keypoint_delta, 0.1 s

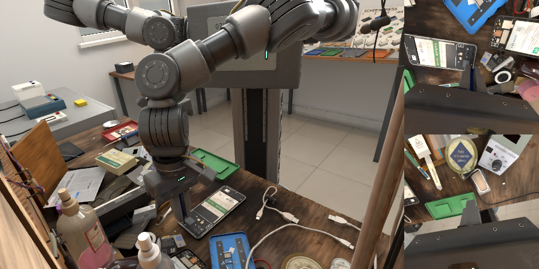R -108 332 635, 0 100 0, -68 0 73, 0. L -86 382 376, -1 100 0, -78 0 -62, 8. Base. Camera 425, -5 47 88, 99 11 0

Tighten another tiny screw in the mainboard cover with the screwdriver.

R500501500 L500504500503500516499500486 B500500500
